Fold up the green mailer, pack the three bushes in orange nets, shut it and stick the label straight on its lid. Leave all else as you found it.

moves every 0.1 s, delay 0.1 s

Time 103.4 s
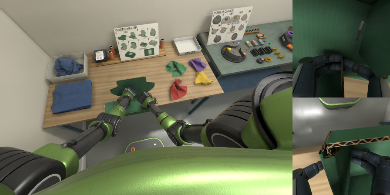C564 R504744348486598510403488480036t500475627i512527630m488530637e541652275 L450746350495599509406498466000t500509623i512494624m488496626e453641284

R500501502t500505499m500497496
Rt500505498i500493498m500497496
R500501501t500509498i500491498m500495495 L500501502500500500500
Ri500491498m500495496
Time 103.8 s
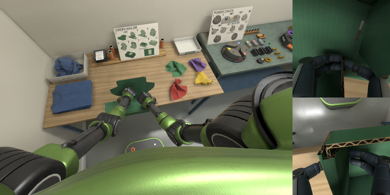C564 R504744348487599510403489480030t500478627i512523629m488526632e540652276 L450746350495599509406498466000t500509623i512494624m488496626e453641284

Rt500509497i500492498m500496497
Rt500509497i500491498m500496499 L501502501
Rt500510496i500490497m500497499
Rt500510496i500489497m500497499 L501503499
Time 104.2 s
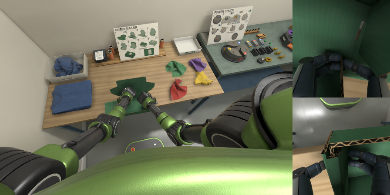C564 R504744347487599510403489480024t500480627i512522630m488521628e540652274 L450746349495600508406498466000t500509624i512493625m488495627e453642281

R498501499t500511495m500497499 L501504499t500491496i500506499m500505498
R497501499t500512495i500488496 L501506499
R498501499t500512494m500497499 L500507499
R498502499t500513494i500488495 L500509499
R499502499499499502500 L500510499
